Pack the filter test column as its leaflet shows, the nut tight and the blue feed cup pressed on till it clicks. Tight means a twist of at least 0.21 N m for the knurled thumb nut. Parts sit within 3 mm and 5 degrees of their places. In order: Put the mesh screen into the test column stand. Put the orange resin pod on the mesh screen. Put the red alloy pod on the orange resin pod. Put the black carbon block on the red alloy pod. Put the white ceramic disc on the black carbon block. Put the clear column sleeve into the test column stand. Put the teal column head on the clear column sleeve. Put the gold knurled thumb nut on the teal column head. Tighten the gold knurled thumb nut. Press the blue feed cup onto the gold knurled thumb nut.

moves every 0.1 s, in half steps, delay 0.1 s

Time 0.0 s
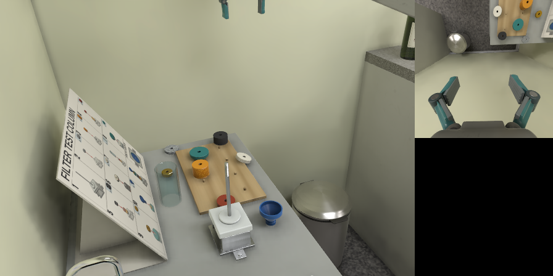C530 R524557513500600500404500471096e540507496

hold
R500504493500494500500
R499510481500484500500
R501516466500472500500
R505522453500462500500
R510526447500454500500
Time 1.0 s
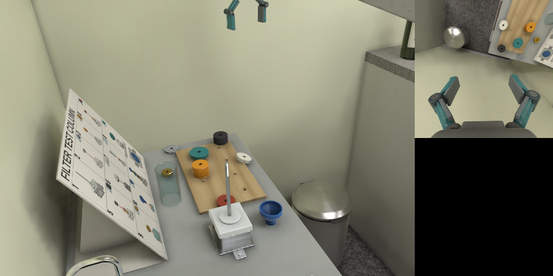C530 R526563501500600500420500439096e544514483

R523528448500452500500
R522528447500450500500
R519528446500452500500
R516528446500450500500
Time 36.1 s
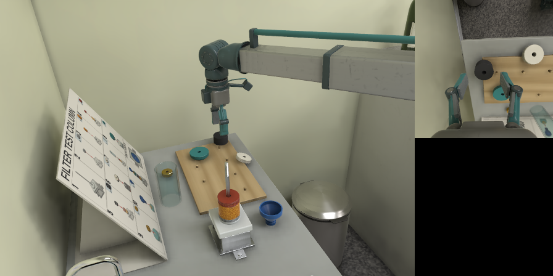C530 R502636490500600500529500404066e521577474

R500544500
R500530500
R500516500
hold
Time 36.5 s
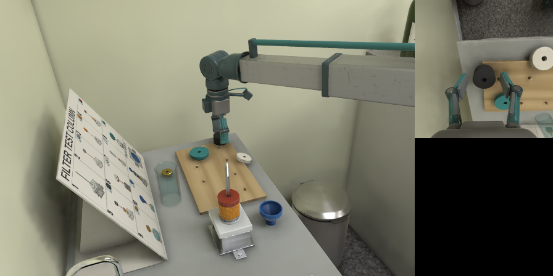C530 R502642490500600500529500404066e521583475

hold
R500502500500502500467
hold
hold
hold
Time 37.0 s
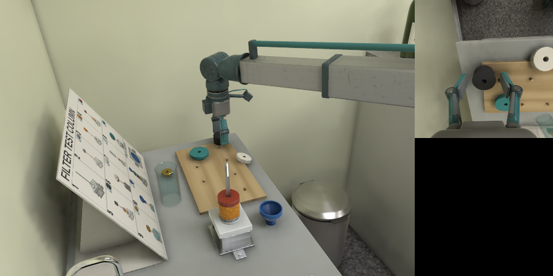C530 R502642490500600500528500404064e521583475

hold
hold
hold
hold
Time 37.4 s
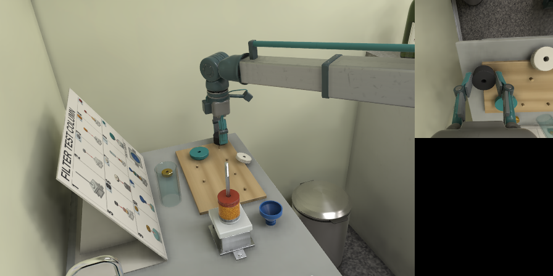C530 R502642490500600500528500404045e521583475

hold
hold
R501476490
R500448478
R501420451
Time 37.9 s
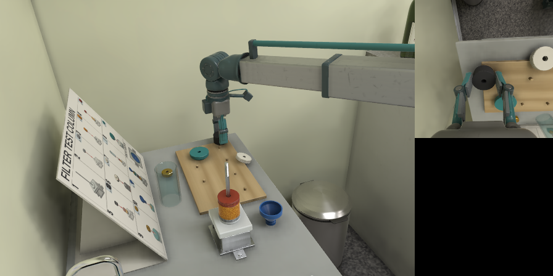C530 R502640489500600500528500404045e522581473

R503404426
R505402403
R506404387
R506412380
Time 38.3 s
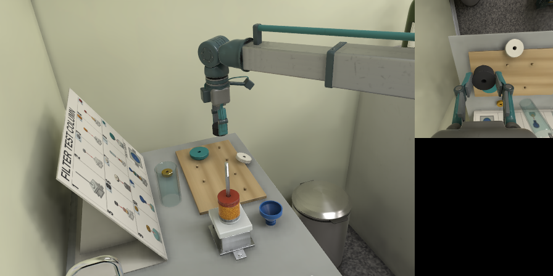C530 R502624476500600500528500404045e523567461

R505418374
R505424371
R506428369
R506432366
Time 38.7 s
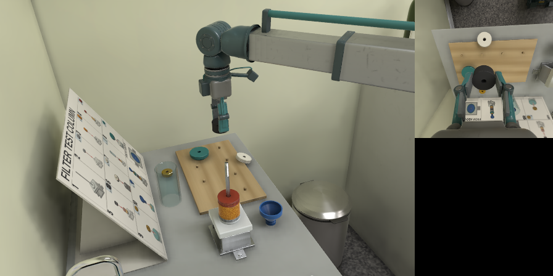C530 R503611455500600501528501404045e525556442

R506434366
R505436364
R505438364
R507442363
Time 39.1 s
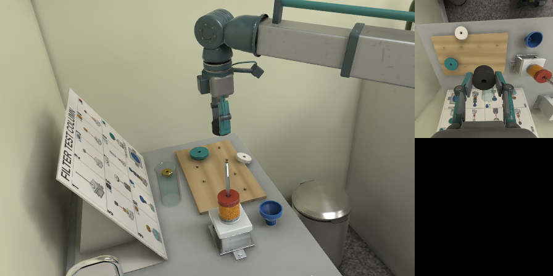C530 R504601433500600501528501404045e526547423

R506446361
R507450360
R506452359
R506460361
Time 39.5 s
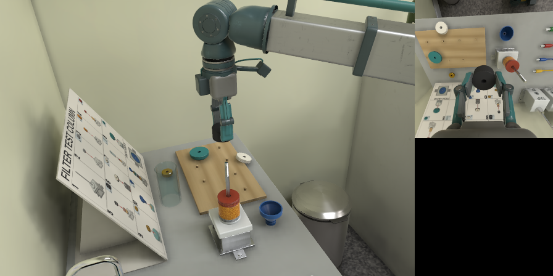C530 R504592411500600501528501404045e528540403

R505470371
R504488401
R504504435
R502512467
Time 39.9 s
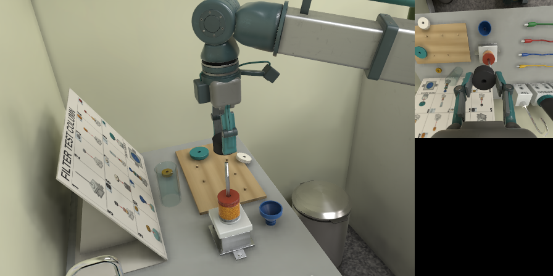C530 R505589393500600501528501404045e529537387

hold
hold
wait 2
R500508500
R500514500
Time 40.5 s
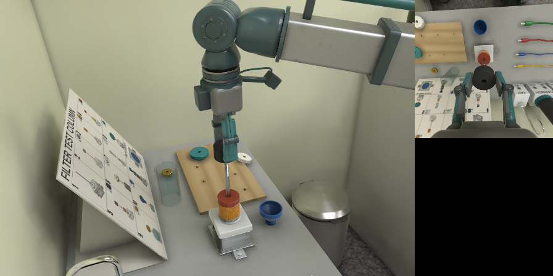C530 R505590392500600500528500404045e529538386

R500520500
R500520500
R500520500
R500518500
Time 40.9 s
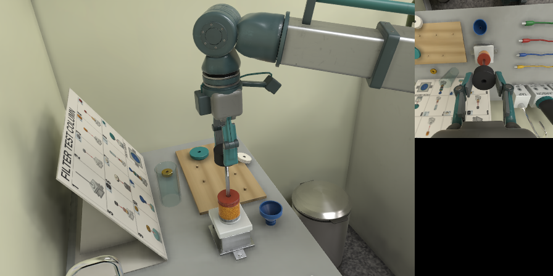C530 R505593392500600500528500404045e529541386

hold
hold
hold
hold
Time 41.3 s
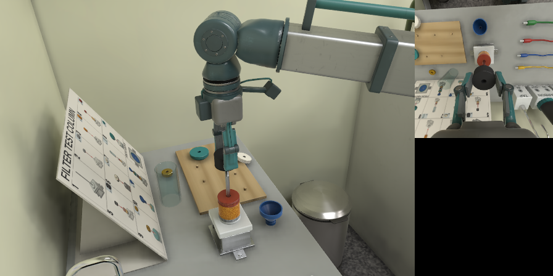C530 R505595392500600500528500404045e529542386

R500530500
R500560500
R500588500
R500596500
R502584499
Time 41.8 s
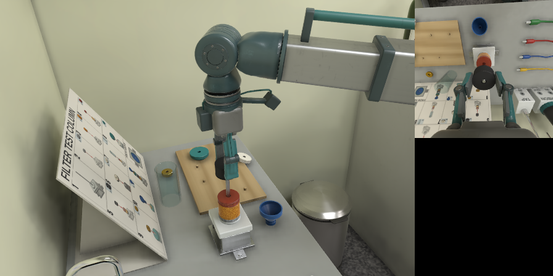C530 R505605392500600500528500404045e529552386

R502564499
R500536500
R500518500500500500521
hold
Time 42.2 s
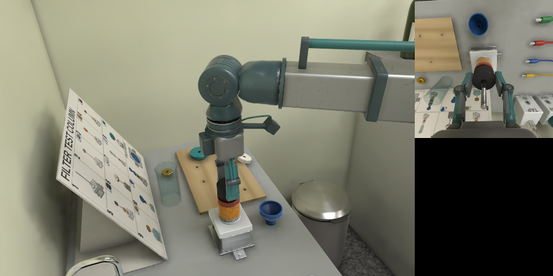C530 R505615392500600500528500404045e529559386

hold
hold
hold
hold
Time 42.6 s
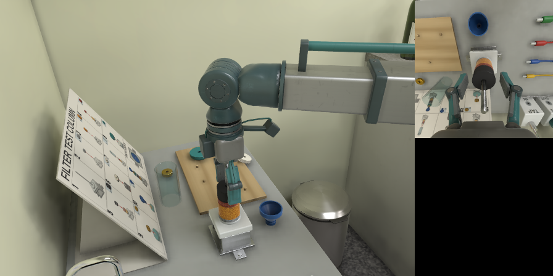C530 R505615392500600500528500404066e529559386

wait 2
R517482510498500504500
R534468523497500507500
R553458551497500509500
R560464575497500509500
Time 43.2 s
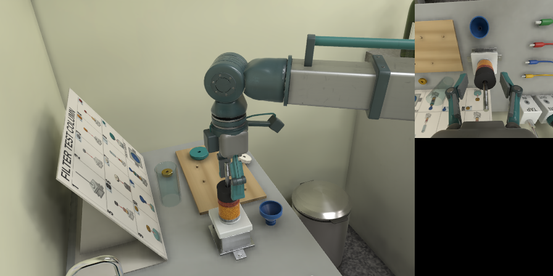C530 R509611395497600499528500404066e535556389

R555484600495500511500
R544504615496500512500
R532522626495500513500
R523536627495500513500
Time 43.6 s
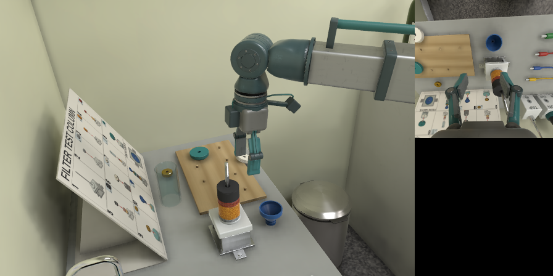C530 R517610411491599496528499404066e546555404

R513546626495500513500
R507554625496500512500
R504556625497500514500
R503560623497500514500
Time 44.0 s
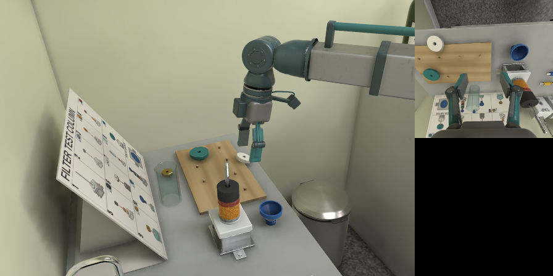C530 R519618432483598493528498404066e550562423

R500562623497500514500
R498566619496500512500
R500566618496500512500
R503562611496500512500
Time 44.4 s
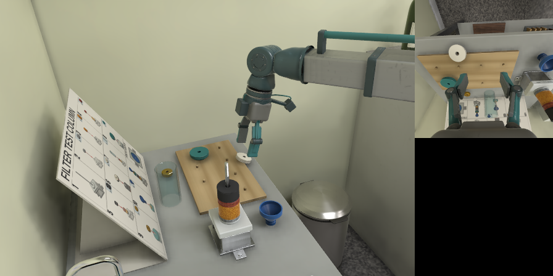C530 R519628451476597491529498404066e553572442

R505550593498500511500
R505538569498500508500
R503522541
hold
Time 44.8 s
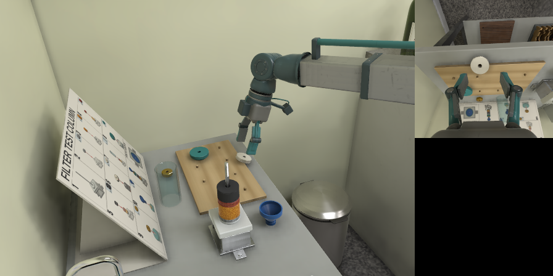C530 R520635464471595489529498404066e555579454

hold
hold
hold
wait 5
R500516500499500506500
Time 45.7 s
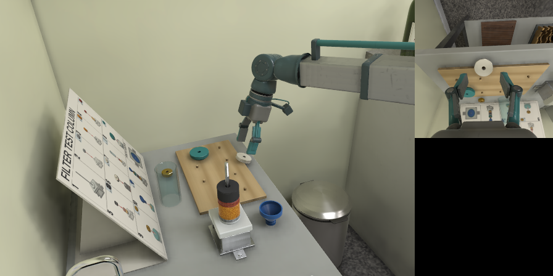C530 R520636465471595490529498404066e555579454

R502532499499502513500
R499544498499500513500
R495544496499500510500
R491536497
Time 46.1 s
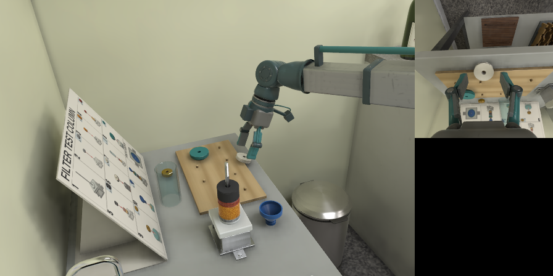C530 R520641464465593489529499404066e558585454

R492526498
R494514499
hold
hold
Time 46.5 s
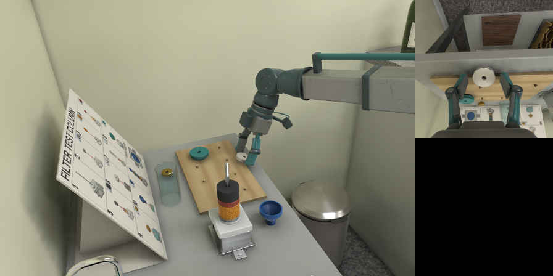C530 R519645464465593489529500404066e558588454

R500502500500500500467
hold
R500500500
hold
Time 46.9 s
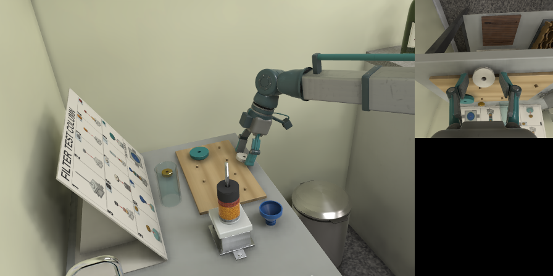C530 R519645464465593489529500404054e558588454

hold
hold
hold
hold
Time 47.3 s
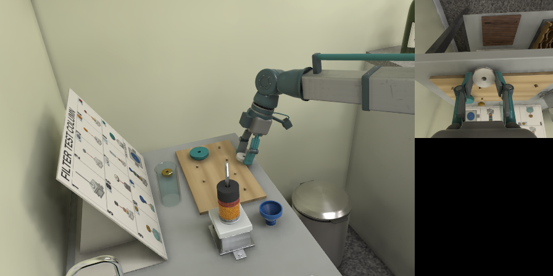C530 R519645464465593489529500404045e558588454

R499476496
R498450487
R495418467502500496500
R491400448503500493500
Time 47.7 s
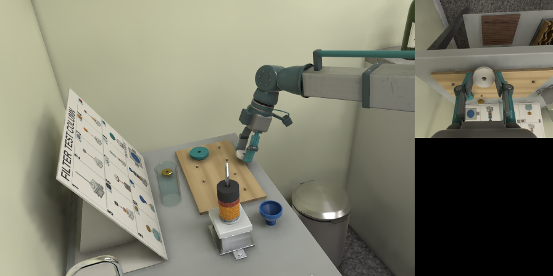C530 R519639463465593489529500404045e557583452

R488394428504500488500
R485394416504500485500
R482398406504500485500
R481402400504500485500
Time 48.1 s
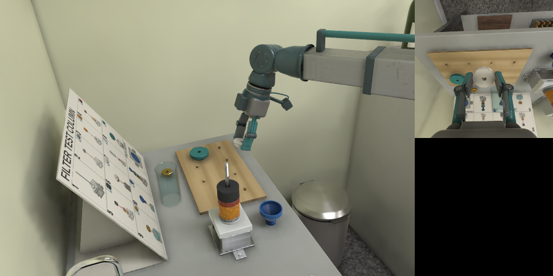C530 R516622450472596492529500404045e552567440

R482408394503500483500
R481414390505500482500
R480418388505500482500
R478422385505500482500
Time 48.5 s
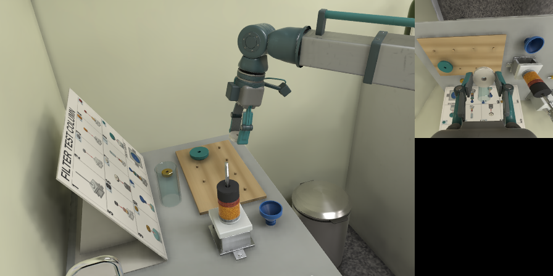C530 R513607433481598495529500404045e546553424

R478426382503500483500
R479432379503500483500
R478436377503500483500
R478444375505500482500
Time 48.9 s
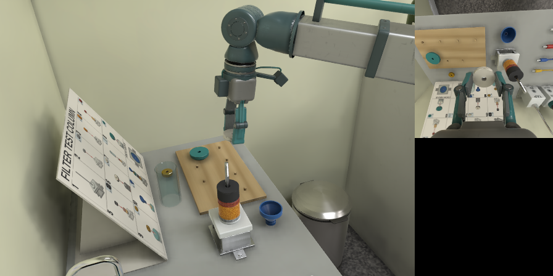C530 R509596414490599497528500404045e538543406

R477458376503500483500
R480476384504500485500
R483496410502500489500
R490510442
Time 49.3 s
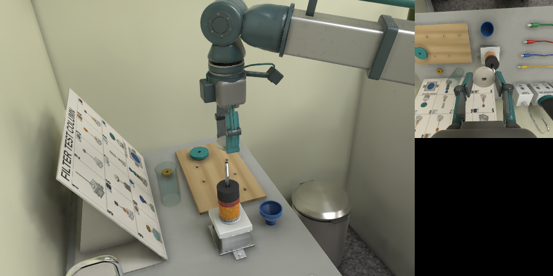C530 R506590395499600500528500404045e530538389

R494514473
hold
R501502497500500500500
R500500500
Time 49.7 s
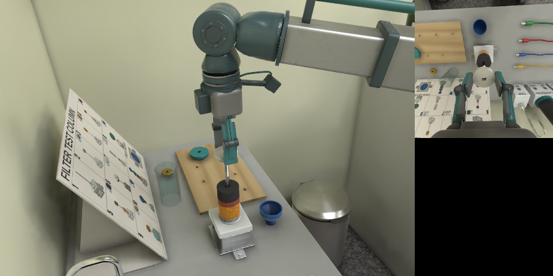C530 R505592392500600499528500404045e529539386

R500500500
hold
R500504500
R500512500501500497500
R500518500
R499522498
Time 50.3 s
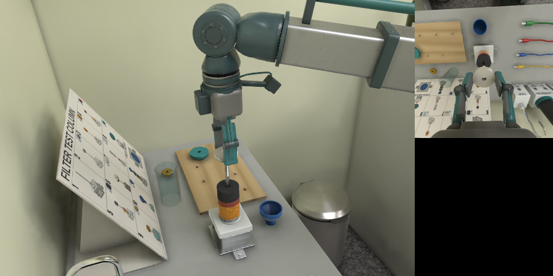C530 R505593392500600500528500404045e529541386

R499522498
R500520500
R500516500
hold
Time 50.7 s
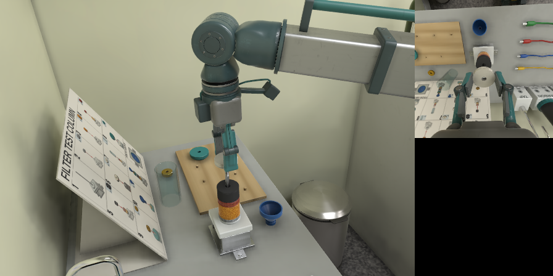C530 R505597392501600500528500404045e528544386

hold
R500500500
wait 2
R500520500
R500542500
